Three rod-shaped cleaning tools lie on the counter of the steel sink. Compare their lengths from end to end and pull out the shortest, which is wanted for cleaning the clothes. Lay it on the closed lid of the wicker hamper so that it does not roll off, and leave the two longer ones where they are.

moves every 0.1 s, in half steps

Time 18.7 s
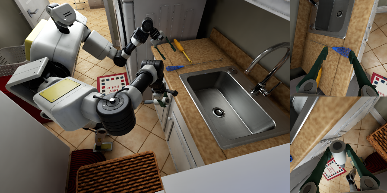C550 R527678384528594518474525407049e477589305 L543646471562577487423558473076e448665488

R441538415471458490500e472498457
R442540418470456491500
R441544420471456494500
R440546422472456497500
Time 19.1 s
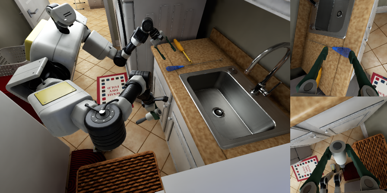C550 R514687366531595506508504400049e470590295 L543646471562577487423558473076e448665488

R439550423472454500500 L500500500
R438554428473454502500
R438558432474454505500e478520470
R436560436473452510500
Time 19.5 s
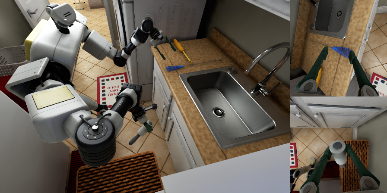C550 R501699350530595498542485410049e464596287 L543646471562577487423558473076e448665488

R437560438474452512500
R438562439474452512500
R438562439474452512500
R437562438476452513500
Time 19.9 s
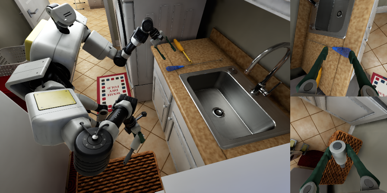C550 R487712337524596488572475436049e461602283 L543646471562577487423558473076e448665488

R437562438477452514500
R437564438478452517500e483530485
R437564438480452518500e475538483
R436562440479452520500e472546476
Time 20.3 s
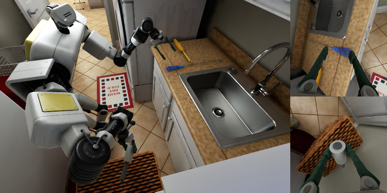C550 R473726323518596480593477471049e456610279 L543646471562577487423558473076e448665488

R436562440480450521500e466550479
R438562439480452521500e467546480
R438562439482452522500e465544484
R441558443482454522500e470540484
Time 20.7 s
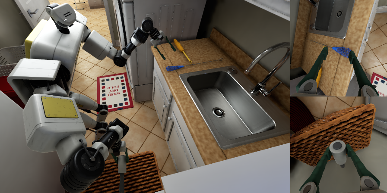C550 R459740310511595471599491509049e449621275 L543646471562577487423558473076e448665488

R445552448484458518500e470538489
R454544456486464515500e475532492
R469530470491476511500e486518496
R483518482496486507500
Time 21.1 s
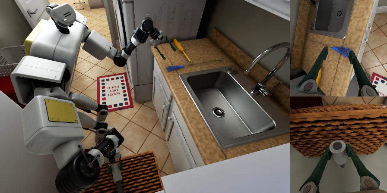C550 R449750301508593464594505535049e444627273 L543645471562577487423558473076e448665488

R492508493498494503500
hold
R500498500
hold
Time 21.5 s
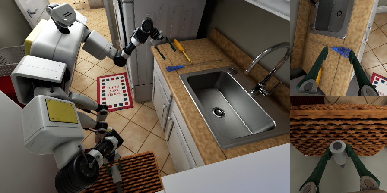C550 R448751300508593464593507537049e443628273 L543646471562577487423558473076e448665488

R500502500
R500510500
R500524500
R499540502
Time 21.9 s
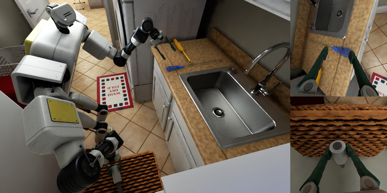C550 R448755300508593463593507537049e444629274 L543646471562577487423558473076e448665488

R500550500
R502546501
R500534500
R500526500
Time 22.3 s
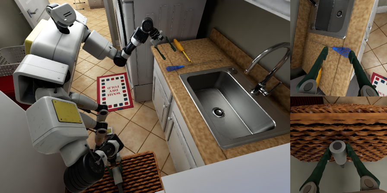C550 R448764300508593463593507537049e446634276 L543646471562577487423558473076e448665488

R500522500
R500520500
R500516500498500499500
hold
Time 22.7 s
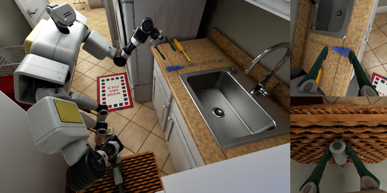C550 R448767300508593463593507537049e446637278 L543645471562577487423558473076e448665488

hold
hold
R500508500500500500523
hold
hold
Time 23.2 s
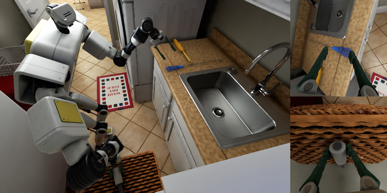C550 R448768300508593463593507537057e446637278 L543646471562577487423558473076e448665488

hold
hold
hold
R499496502
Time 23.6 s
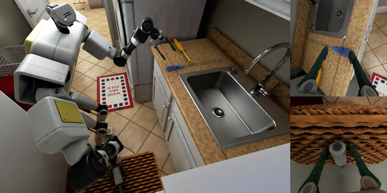C550 R448768300508593463593507537072e447637278 L543646471562577487423558473076e448665488

R500488504
R499474509e507488500
R498458515
R497442521500500500516
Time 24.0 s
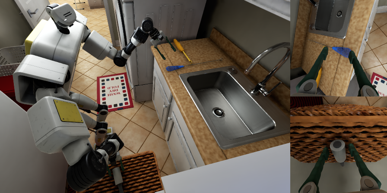C550 R448763302508593463593506537072e447635278 L543646471562577487423558473076e448665488

R493426524
R493418524
R495420523
R498432520e530480516
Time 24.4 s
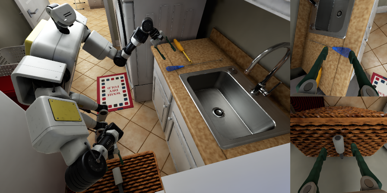C550 R446746307508593464593506537088e449630277 L543646471562577487423558473076e448665489

R499452513e531482519
R499472506e524486514
hold
R500498500
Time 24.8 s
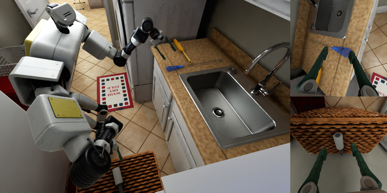C550 R446739309508593464593506537088e453627279 L543646471562577487423558473076e448665488

hold
hold
hold
hold
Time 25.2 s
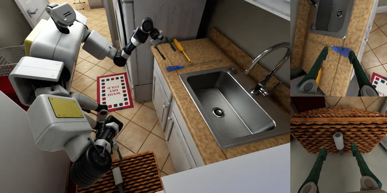C550 R446739309508593463593507537088e453627280 L543646471562577487423558473076e448665489

hold
hold
hold
hold
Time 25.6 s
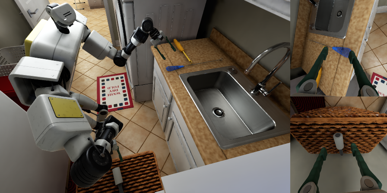C550 R446739309508593463593507537088e453627280 L543646471562577487423558473076e448665488

hold
hold
hold
hold
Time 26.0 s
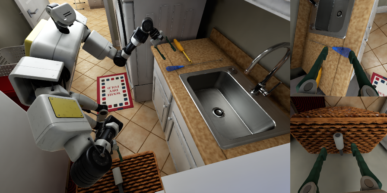C550 R446739309508593463593507537088e453627280 L543646471562577487423558473076e448665488

done
